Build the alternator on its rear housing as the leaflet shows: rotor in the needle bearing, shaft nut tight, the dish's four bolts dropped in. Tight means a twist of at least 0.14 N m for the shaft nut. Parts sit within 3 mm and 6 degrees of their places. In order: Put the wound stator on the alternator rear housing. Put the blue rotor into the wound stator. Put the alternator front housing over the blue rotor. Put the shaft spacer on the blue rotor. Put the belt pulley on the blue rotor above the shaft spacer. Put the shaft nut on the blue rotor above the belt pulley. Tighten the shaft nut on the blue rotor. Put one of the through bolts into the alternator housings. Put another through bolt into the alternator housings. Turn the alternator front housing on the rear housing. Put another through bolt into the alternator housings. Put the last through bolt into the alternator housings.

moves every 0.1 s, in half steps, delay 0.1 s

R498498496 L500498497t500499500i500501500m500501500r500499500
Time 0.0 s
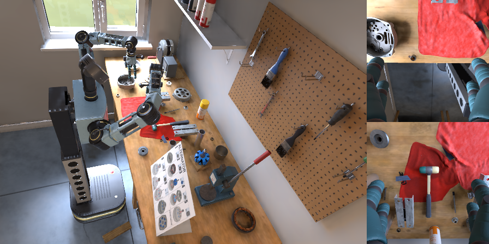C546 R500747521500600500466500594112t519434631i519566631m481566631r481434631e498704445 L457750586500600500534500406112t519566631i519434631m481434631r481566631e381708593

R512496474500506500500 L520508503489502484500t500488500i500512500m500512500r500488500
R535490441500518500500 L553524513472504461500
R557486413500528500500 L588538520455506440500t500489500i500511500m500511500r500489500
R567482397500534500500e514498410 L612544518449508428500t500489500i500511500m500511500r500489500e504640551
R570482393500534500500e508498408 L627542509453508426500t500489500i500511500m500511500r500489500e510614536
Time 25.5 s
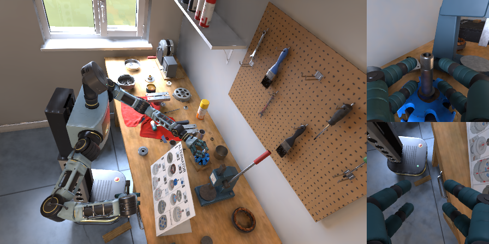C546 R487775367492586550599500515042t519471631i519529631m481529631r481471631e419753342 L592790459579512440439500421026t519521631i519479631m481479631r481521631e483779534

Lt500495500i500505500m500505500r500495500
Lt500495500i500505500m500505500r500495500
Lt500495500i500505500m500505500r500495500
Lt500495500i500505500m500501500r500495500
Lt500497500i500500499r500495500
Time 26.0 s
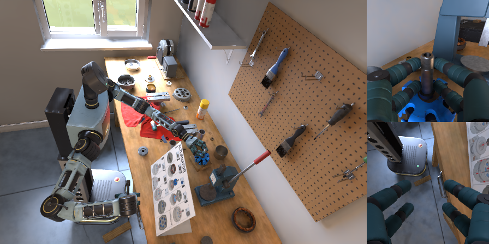C546 R487775367492586550599500515042t519471631i519529631m481529631r481471631e419753342 L592790459579512440439500420013t519514632i519484632m481484632r481515631e483779534

Lt500495498i500508497m500509497r500493497
Lt500486493i500522489m500524489r500480490
Lt500478488i500535480m500535480r500469481
Lt500477487i500537477m500537477r500466478
Lr500467478
Lm500536477
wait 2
R512462494489490494500e529474492 L495484504
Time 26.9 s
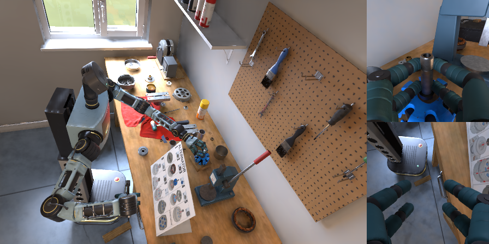C546 R487775367492586550599500515042t519471631i519529631m481529631r481471631e419753342 L592790459579513440439500421009t519511630i519486631m481486631r481512630e484779534

R528430486479480491500e551454486 L495474504
R534418486476476489500e561446487 L495464504
R527428491479478491500e551448489 L495458504
R516440492482482491500e538446497 L493450502e503492500
R510446490483484492500e530442498 L490454500e505494496
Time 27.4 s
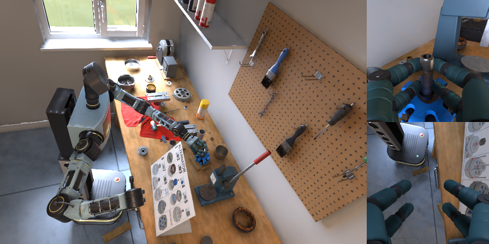C546 R493764364491592539597498526042t519471631i519529631m481529631r481471631e426746341 L593789459579514440439500420008t518511630i519486631m481486631r481512630e483780534

R512450491485486493500e527442501 L489448501e505494496
R515452494486486495500e529444502 L492450501e504492498
R516454495488486493500e524446506 L493452502
R515454497488486493500e522446507 L493456502
R514454495486486492500e524450508 L490456503
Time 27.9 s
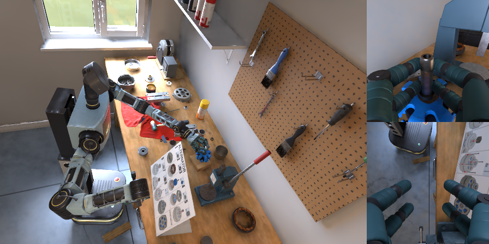C546 R496754361492596528593497536042t519471631i519529631m481529631r481471631e431734341 L592781459579513440439500421008t518511630i519486631m481486631r481512630e483780534

R513448493483484492500e521444512 L486450505
R521430489479478488500e516402528 L472432514498500496500
R531412483473472486500e512364550 L455414526498498496500
R538396487468468486500e513344571 L434398540496496495500
R539396489468468486500e519358580 L421392550495496494500
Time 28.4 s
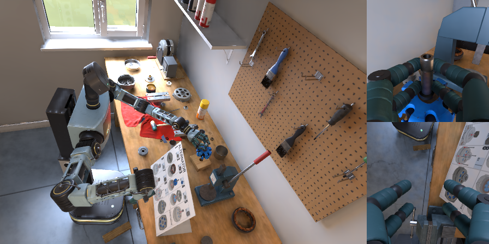C546 R502743358494599515588498548042t519471631i519529631m481529631r481471631e433718345 L590772460579512440439500420008t518511630i519487631m481486631r481512630e482781536

R526422495477476487500e516404561 L414390555495496494500
L413390554495496494500
L412390551496496492500
L411392550496496492500
R491498498498500499500 L411394550496496492500
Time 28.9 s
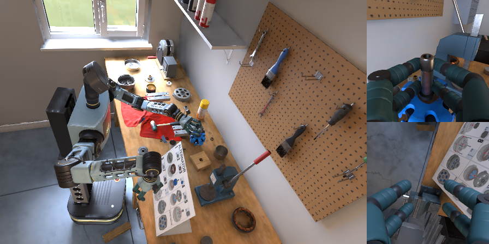C546 R508729356499600500579500561042t519471631i519529631m481529631r481471631e435700355 L574752471581508442442500418008t518511630i519486631m481486631r481512630e477785545

L411394553495496494500e490498533
R492496504 L412394555495496494500
L412394555495496494500
L413394554496494492500
L416400549496496492500
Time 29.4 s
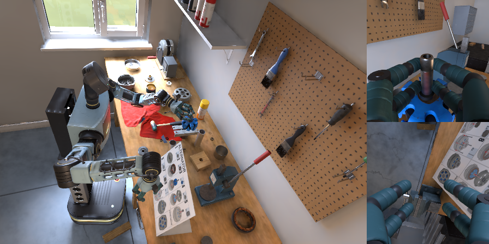C546 R508729356500600500579500561042t519471631i519529631m481529631r481471631e435699355 L557732482583504445445499417008t518511630i519487631m481486631r481512630e474784552

L440428535
L465458519498498496500
hold
hold
L497492500
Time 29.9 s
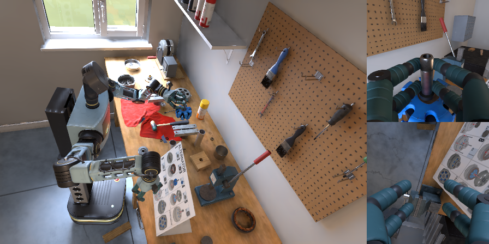C546 R508729356500600500579500561042t519471631i519529631m481529631r481471631e435699355 L546720488585501447447500415008t518511630i519486631m481486631r481512630e475780557

hold
hold
hold
R490496503 L490490503
R488496503 L490490503
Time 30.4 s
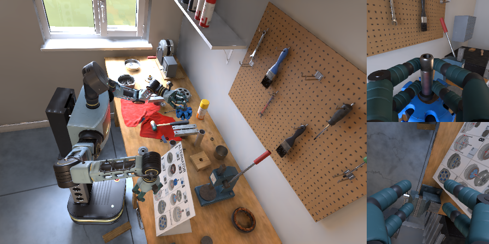C546 R508729356500600500579500561042t519471631i519529631m481529631r481471631e435699355 L547720488585501447447500415008t518511630i519486631m481486631r481512630e475780557

hold
hold
hold
hold
L493490502
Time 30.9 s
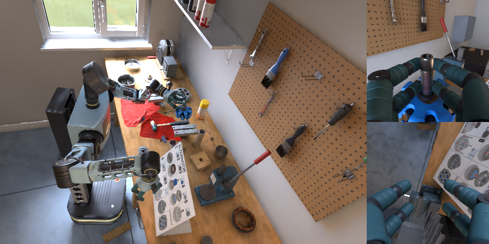C546 R507729356500600500579500561042t519471631i519529631m481529631r481471631e434700355 L546720488585501447447500415008t518511630i519486631m481486631r481512630e475780557

hold
B494498500
B482495500
B466490500
B455486500
B450485500
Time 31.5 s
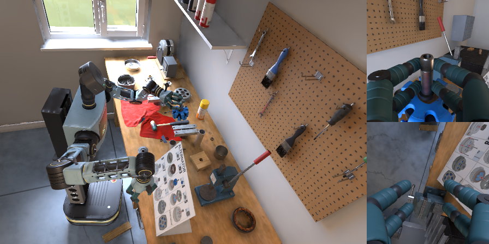C546 R499729354499600499579501561042t519471631i519529631m481529631r481471631e426700352 L539721486585501447447499415008t518511630i519487631m481486631r481512630e468780554

B453486500
B462488500
B476493500
B491497501
B497495504
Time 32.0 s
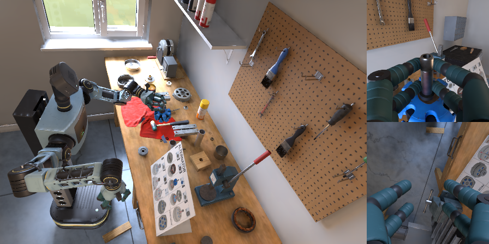C546 R477729345500600500579500561042t519471631i519529631m481529631r481471631e406699345 L516719478585501447447500415008t518511630i519486631m481486631r481512630e446780547

B495490510
B490483516
B485476521
B481470526
B478464532
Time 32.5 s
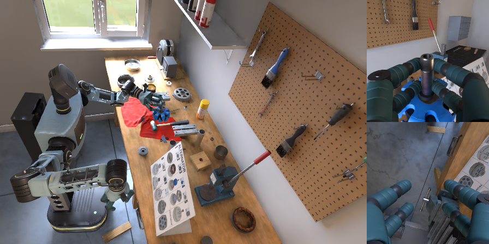C546 R480728343500600500576500565042t519471631i519529631m481529631r481471631e406700339 L512720478587500451451500413008t518511630i519487631m481486631r481512630e439780543

B476459537
B474454541
B471450544
B469445548
B467442551
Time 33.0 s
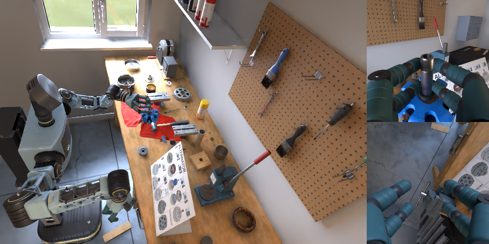C546 R484729334500600499565501576042t519471631i519529631m481529631r481471631e411700320 L496720472594501465465500406008t518511630i519487631m481486631r481512630e415780526

L491488493500500497500 B466440553
B465438554
B464437555
B464436556
B465437556
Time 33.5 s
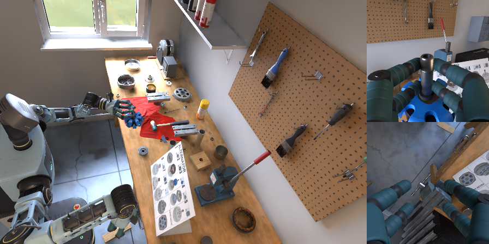C546 R491729322500600500549500587042t519471631i519529631m481529631r481471631e423700295 L475720459599501484484500401008t518511630i519487631m481486631r481512630e385780497

B465438555
B466440553
B467442551
B469445548
B470449545
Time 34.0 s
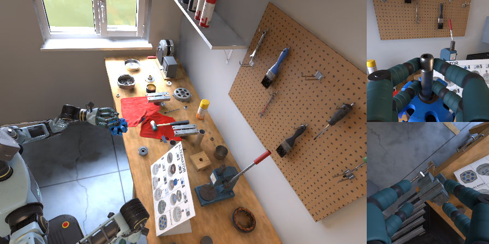C546 R501729311500600500531500595042t519471631i519529631m481529631r481471631e439700272 L458720443600500504504500400008t518511630i519487631m481486631r481512630e362780462

B473453541
B475458537
B478463533
B482469528
B486475522
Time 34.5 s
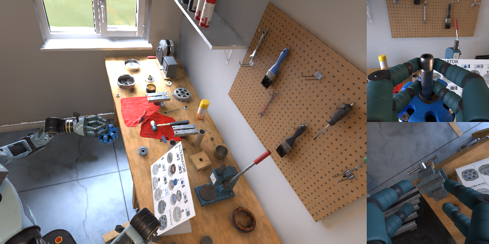C546 R509729305500600500517500599042t519471631i519529631m481529631r481471631e454700257 L448720429598500518518500402008t518511630i519487631m481486631r481512630e350781434

B489482516
B492488511
hold
B501496502
B507492503
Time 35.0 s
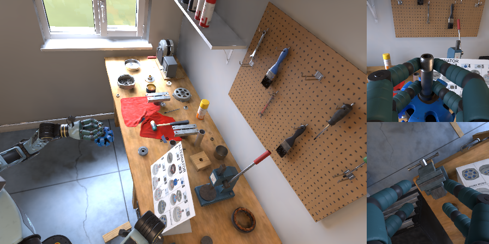C546 R511729304500600500512500599042t519471631i519529631m481529631r481471631e460699252 L445720425597500523523500403008t518511630i519487631m481486631r481512630e346781423

B513485505
B519478507
B525470510
B530464512
B534460513
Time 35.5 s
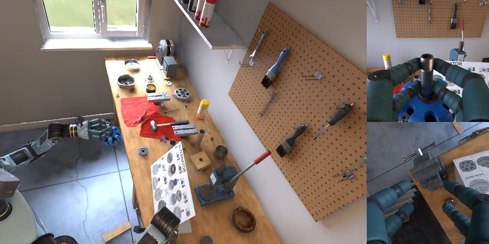C546 R526728308500600500510500600042t519471631i519529631m481529631r481471631e474700254 L456720427597500525525500403008t518511630i519487631m481486631r481512630e356780422

B537456515
B540452516
B543448517
B545447518
B546446518
